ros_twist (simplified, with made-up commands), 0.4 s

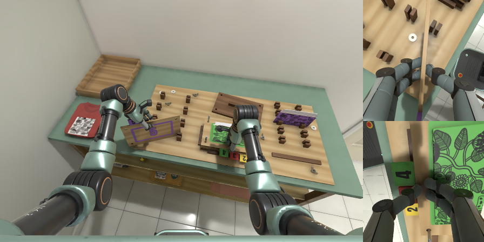R 515 -226 902, 0 0 -100, 98 -19 0, 3, tips 0 -11 145, 12 10 146, -12 10 147. L 591 140 968, 11 -41 -91, -96 -28 1, 0, tips 0 9 144, 12 -7 146, -12 -7 146. Base. Head 0 54. Camera 128 0 1641, 58 0 -81, 0 -100 0

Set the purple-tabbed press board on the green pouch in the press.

right_twist: {linear: {x: -0.001, y: -0.001, z: 0.000}, angular: {x: 0.00, y: 0.00, z: 0.00}}
right_gripper: {position: 0.004}
right_thumb: {thumb_x: 0.000, thumb_y: 0.000, thumb_z: 0.000}
right_index: {index_x: 0.000, index_y: 0.000, index_z: 0.000}
right_middle: {middle_x: 0.000, middle_y: 0.000, middle_z: 0.000}
left_twist: {linear: {x: -0.002, y: -0.003, z: 0.001}, angular: {x: 0.00, y: 0.00, z: 0.00}}
left_gripper: {position: 0.000}
left_thumb: {thumb_x: 0.000, thumb_y: 0.000, thumb_z: 0.000}
left_index: {index_x: 0.000, index_y: 0.000, index_z: 0.000}
left_middle: {middle_x: 0.000, middle_y: 0.000, middle_z: 0.000}
cmd_vel: {linear: {x: 0.000, y: 0.000}, angular: {z: 0.000}}
head: {pan: 0.00, tilt: 0.00}
